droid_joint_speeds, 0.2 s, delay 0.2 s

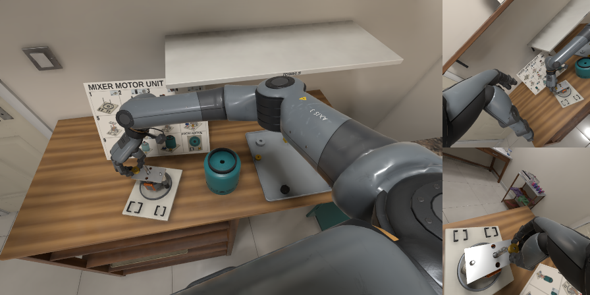R joints 73 22 -79 75 105 -52 -50, 529 126 1025, 0 -1 -100, -26 96 -1, 14, tips 15 32 123, 25 65 124, 6 60 123, -13 40 60. L joints 16 88 43 124 110 -104 25, 390 327 1487, 0 1 -100, -94 34 0, 96, tips 17 13 122, 29 -106 123, 6 -107 125, -18 -107 121. Torso joints 844. Base. Head -20 54. Camera 120 -26 1589, 56 -20 -80, -34 -94 0

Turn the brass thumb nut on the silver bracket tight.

[0.00, 0.04, -0.02, 0.06, -0.03, 0.03, 0.05, 1.00, 0.000, 0.000, 0.000, 0.000, 0.000, 0.000, 0.000, 0.000, 0.000, 0.000, 0.000, 0.000, 0.01, 0.01, 0.01, 0.02, 0.01, 0.00, 0.02, 0.00, 0.000, 0.000, 0.000, 0.000, 0.000, 0.000, 0.000, 0.000, 0.000, 0.000, 0.000, 0.000, 0.000, 0.000, 0.000, 0.00, 0.00, 0.00]
